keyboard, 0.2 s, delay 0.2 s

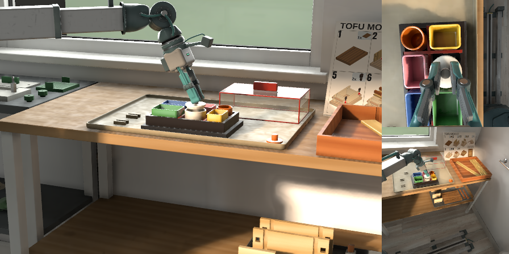R 15 367 1640, 40 90 -16, -36 0 -93, 14. Base. Camera 467, 0 27 96, 100 0 0

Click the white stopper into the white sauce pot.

> f2 x14
